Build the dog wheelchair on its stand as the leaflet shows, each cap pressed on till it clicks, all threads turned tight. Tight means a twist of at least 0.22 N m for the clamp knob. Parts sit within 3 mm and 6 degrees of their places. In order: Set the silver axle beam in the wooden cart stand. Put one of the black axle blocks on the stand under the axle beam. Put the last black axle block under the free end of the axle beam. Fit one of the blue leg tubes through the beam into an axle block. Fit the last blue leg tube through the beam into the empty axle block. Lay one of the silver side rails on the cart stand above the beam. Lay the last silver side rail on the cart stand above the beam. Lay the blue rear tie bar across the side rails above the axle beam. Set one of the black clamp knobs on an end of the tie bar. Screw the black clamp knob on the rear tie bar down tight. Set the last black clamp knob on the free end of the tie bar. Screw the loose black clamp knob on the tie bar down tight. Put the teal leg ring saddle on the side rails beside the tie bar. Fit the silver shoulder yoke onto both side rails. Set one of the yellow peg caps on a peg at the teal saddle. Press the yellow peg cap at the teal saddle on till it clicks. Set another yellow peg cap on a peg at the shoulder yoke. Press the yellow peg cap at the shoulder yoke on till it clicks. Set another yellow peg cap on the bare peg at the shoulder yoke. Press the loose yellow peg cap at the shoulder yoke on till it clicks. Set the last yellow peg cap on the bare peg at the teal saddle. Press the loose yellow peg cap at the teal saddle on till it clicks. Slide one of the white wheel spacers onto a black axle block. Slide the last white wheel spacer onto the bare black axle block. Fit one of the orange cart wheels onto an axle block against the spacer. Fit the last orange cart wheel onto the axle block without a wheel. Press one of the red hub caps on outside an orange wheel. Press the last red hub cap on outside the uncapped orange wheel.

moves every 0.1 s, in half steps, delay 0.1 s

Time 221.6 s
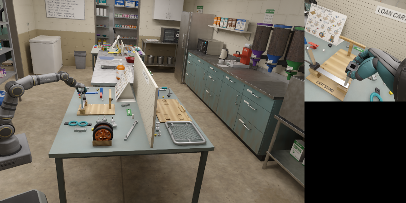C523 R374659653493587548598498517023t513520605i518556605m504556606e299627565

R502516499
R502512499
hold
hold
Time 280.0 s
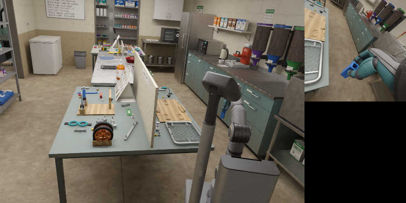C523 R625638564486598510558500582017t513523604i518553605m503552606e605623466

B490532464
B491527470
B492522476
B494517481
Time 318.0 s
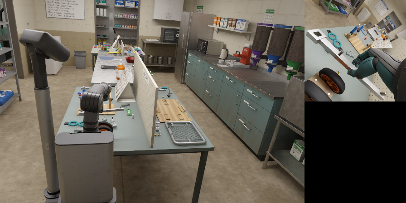C523 R428655569500600500464500593011t513525605i517549606m504549605e440597469

R435486462500418500500
R435486462500418500500
R435486462500416500500
R436488460498416501500
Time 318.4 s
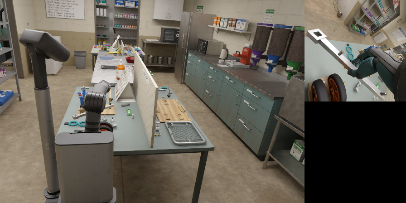C523 R417653563501600500426500567011t513525605i517549606m504549605e444597469

R436488460498418501500
R436488460498418501500
R436488461500420500500
R440488464501424502500
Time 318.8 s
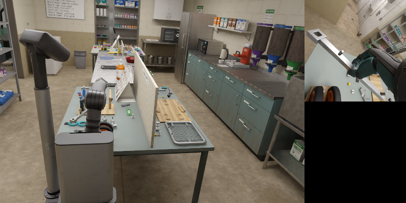C523 R405651555501600500402501521011t513525605i517549606m504549605e442597476

R446488468501430502500
R458492476498446501500
R471494482498462501500
R484496492
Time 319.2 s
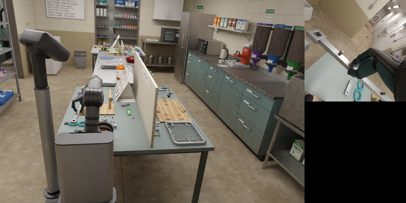C523 R397650550500600500401500487011t513525605i517549606m504549605e439596481

R494496496500490500500
Rt501514496m500497499
hold
R501500502
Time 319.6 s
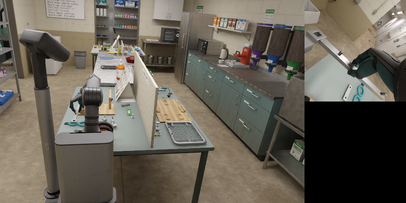C523 R396649550500600500402500483011t513525605i517549606m504550605e438596481

hold
hold
hold
hold
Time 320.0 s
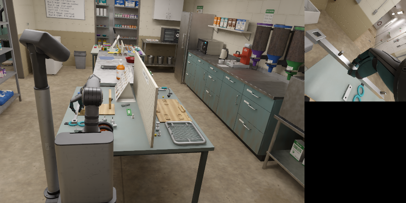C523 R396650550500600500402500483011t513525605i517549606m503550605e438596481

R501500502
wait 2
B500502500
B499507498
B498515497
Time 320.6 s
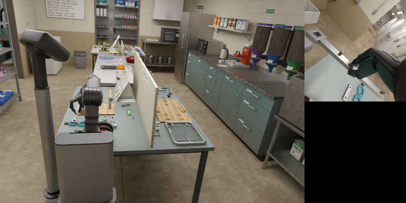C523 R395650550500600500401500483011t513525605i517549606m503550605e437596481

B497524495
B497532493
B496539491
B495545490
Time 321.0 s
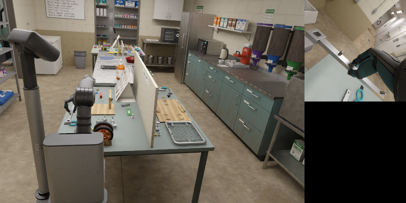C523 R387650548500600500401500484011t513525605i517549606m503550605e429596479

B494552488
B494558487
B494563486
B494566485
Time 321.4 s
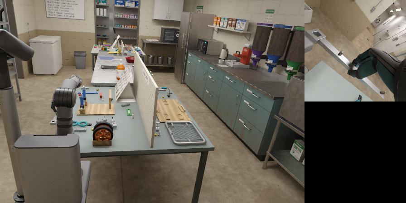C523 R365650543500600500401500488011t513525605i517549606m503550605e403596472

B493569484
B492572484
B492574484
B493574484
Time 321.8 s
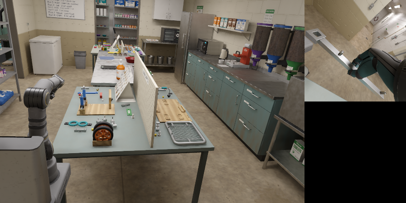C523 R340650538500600500400500493011t513525605i517549606m503550605e375596465

B493573484
B493571484
B493569484
B493566485
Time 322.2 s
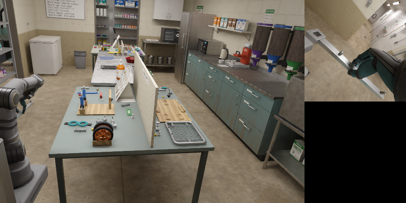C523 R314650534500600500400500498011t513525605i517549606m503550605e346596460

B494562486
B494557488
B495551489
B495544490
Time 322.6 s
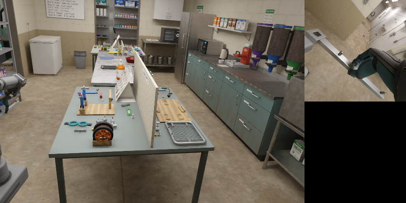C523 R293650532500600500400500501011t513525605i517549606m503550605e322596457

B496537491
B497530493
B498522495
B498513497
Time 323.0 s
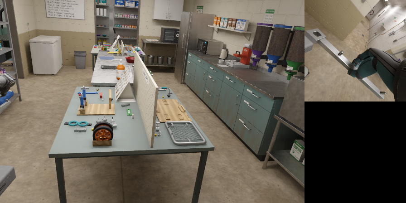C523 R282650532500600500400500504011t513525605i517549606m503550605e309596456

B499505499
hold
Ri500491497
hold
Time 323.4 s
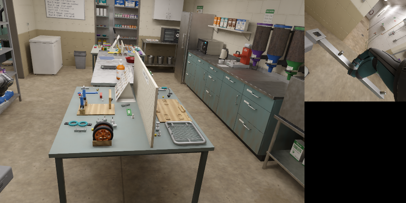C523 R281650532500600500400500504011t513525605i517549606m503550605e308596456

hold
hold
hold
B501501499
B503504495
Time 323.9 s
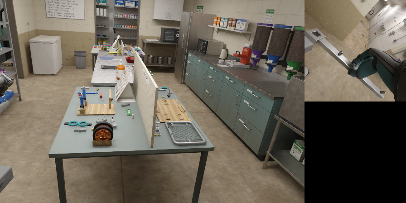C523 R281650532500600500400500504011t513525604i518549606m503550605e308596456

B507509489
B511514483
B515518477
B519522471
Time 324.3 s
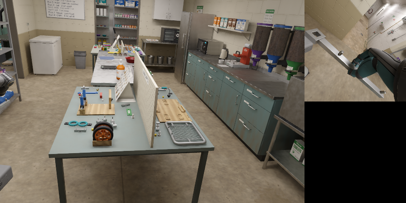C523 R281650536500600500400500507011t513525604i518549606m503550605e304596460

B523527465
B526531460
B530535456
B533538451
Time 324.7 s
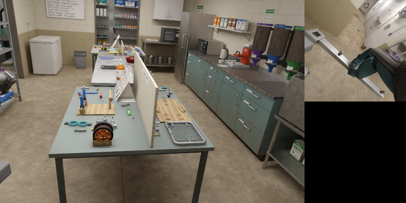C523 R280650548500600500402500518011t513525604i518549606m503550605e294596471

B536541446
B539544442
B542547438
B544549435
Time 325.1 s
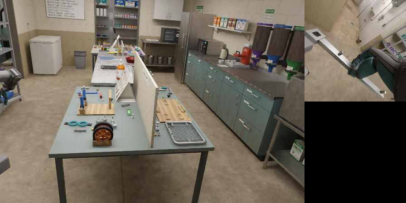C523 R281650567500600500406500533011t513525604i518549606m503550605e283596490

B546551432
B548553430
B550555427
B551556426
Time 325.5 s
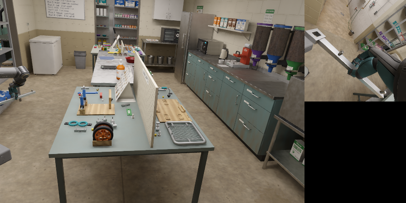C523 R287650590500600500414500551011t513525604i518549606m503550605e273596514

Rt503514496 B551556425
B552557424
B552557424
B552557425
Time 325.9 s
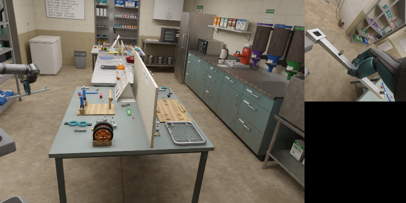C523 R297650611500600500426500567011t514526605i518549606m503550605e269596535

B551556426
B550555427
B548553429
B547551431
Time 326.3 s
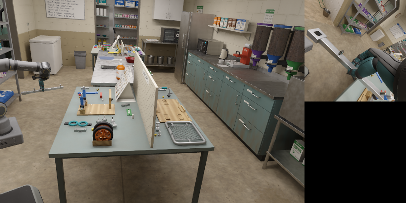C523 R312650631500600500442500581011t514526605i518549606m503550605e269596564

B545550434
B543548437
B540545441
B537542445
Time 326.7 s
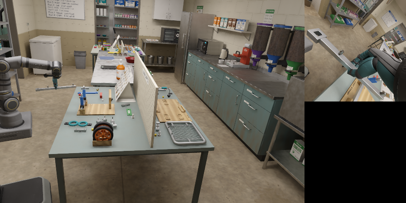C523 R330650647500600500459500591011t514526605i518549606m503550605e274596589

B534539449
B531535453
B527531459
B523528464
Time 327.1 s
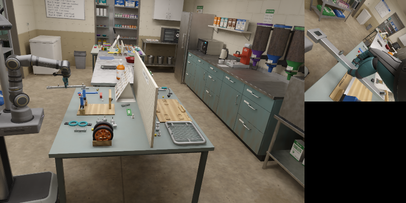C523 R347650657500600500474500597011t514526605i518549606m503550605e283596610

B520524469
B516520475
B512515481
B508510487
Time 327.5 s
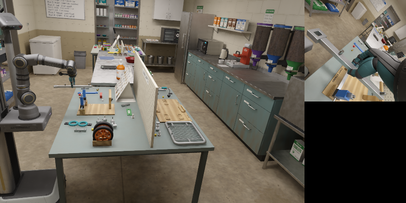C523 R355650660500600500482500598011t514526605i518549606m503550605e287596618

B505505493
Rt501514496m500496498
hold
hold
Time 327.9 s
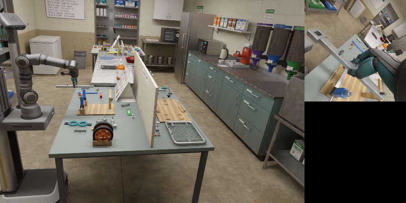C523 R358650661500600500485500599011t514526605i518549606m503550605e289596620

R517500515
R536500535
R559500560
R578500578
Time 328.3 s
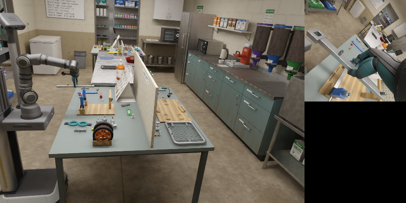C523 R361650664500600500484500599011t514526605i518549606m503550605e293596624

R590502592
R598502600
R601502603
R603502602
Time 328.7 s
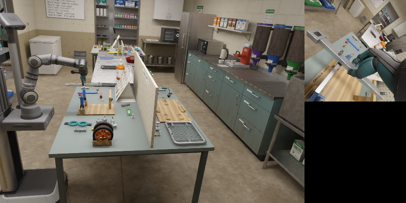C523 R373650677500600499484501599011t514526605i518549606m503550605e305600634

R599502598
R592504592
R574510573502498499500
R555514553
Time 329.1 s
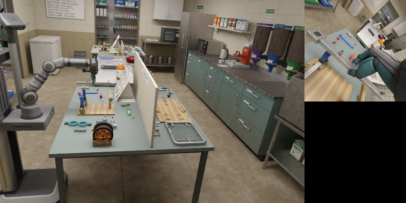C523 R390650694499600499484501599011t514526605i518549606m503550605e323612646

R533512527502500499500
hold
R505500502
hold
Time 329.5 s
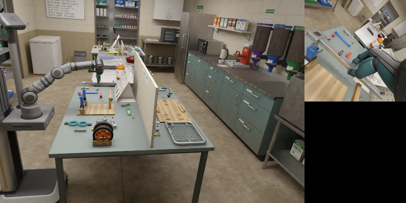C523 R397653701499600500484500599011t514526605i518549606m503550605e333623649

hold
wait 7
R498496496
hold
hold
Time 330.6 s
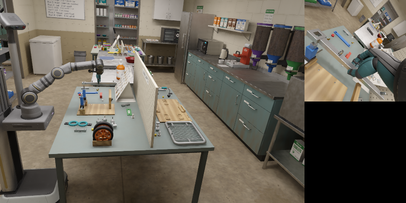C523 R397653701500600500484500599011t514526605i518549606m503550605e332622649

hold
hold
R499502498
R499506498501498502500
R501510497502498504500
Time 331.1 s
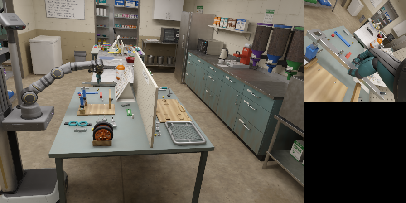C523 R396653701500600500484500599011t514526605i518549606m503550605e332622649

R501512497500496506500
R501512497
R501512497t500514496
R498514496501500502500
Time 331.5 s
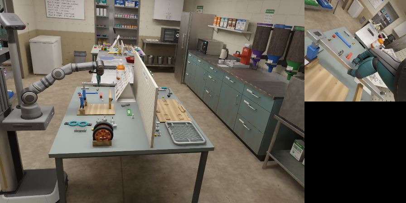C523 R397655701497600500482499598011t513526605i518549606m503550605e334624649

R499514498
R499514498
R499514498
R499512498
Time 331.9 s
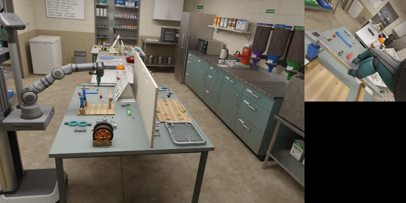C523 R396657700496600501482499598011t513526605i518549606m503550605e333623649

R499512498
R501512497
R501512497
R501512497
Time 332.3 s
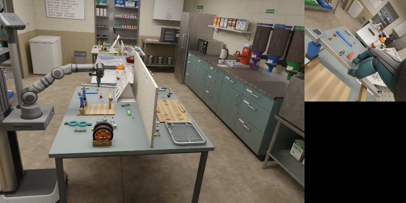C523 R396660700496600501482499598011t513526605i518549606m503550605e333623649

R499512498
R500514500
R500514500
R499498498
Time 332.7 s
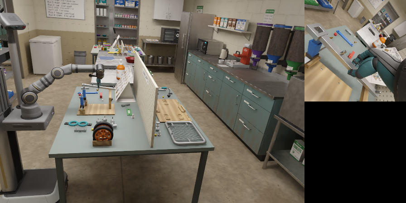C523 R396662700497600501482499598011t513526605i518549606m503550605e332623649

hold
Rt502514496
R502498499
hold
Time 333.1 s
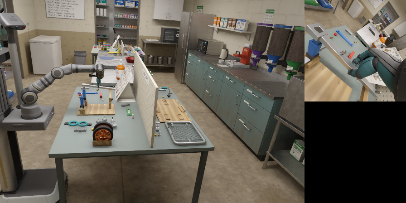C523 R396662700496600500482499598011t513526605i518549606m503550605e332622649

hold
R500500500
R501500502
R498500501
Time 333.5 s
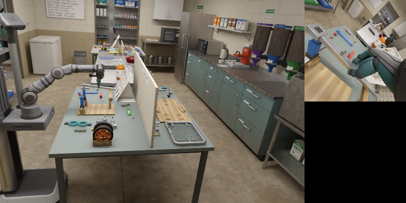C523 R396662701496600501482499598011t513526605i518549606m503550605e332623649

R497500499
R498500496
R500500494
R502500495
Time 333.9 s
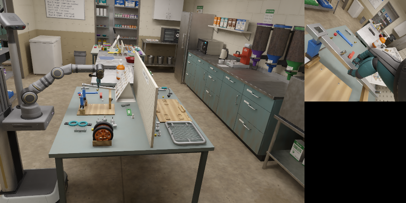C523 R396662701496600501482499598011t513526605i518549606m503550605e332622649

R504500494
R506500498
R504500500
hold
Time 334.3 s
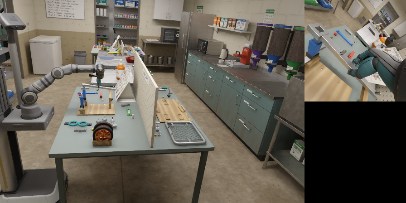C523 R397662700496600501482499598011t513526605i518549606m503550605e333623649

R501500502
R499498503
R496498502
R497498499
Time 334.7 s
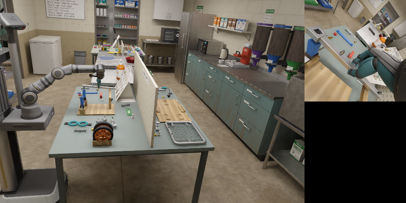C523 R397662701496600500482499598011t513526605i518549606m503550605e333623649

R498498496
hold
hold
Rt503514496i499490497m500497499
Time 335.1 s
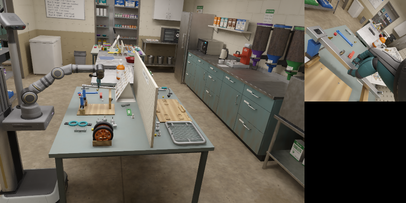C523 R397662701496600501482499598011t513526605i518549606m503550605e332623649

hold
hold
R501500497
R499504498t501513496i499489496
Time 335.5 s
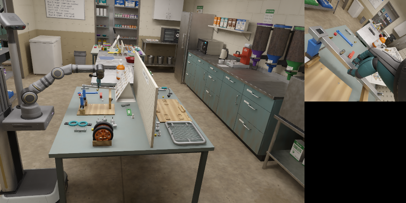C523 R397662701496600501482499598011t514526605i518550607m503550605e332623649

R499510498
R499512498
R499514498
R498514496502498499500
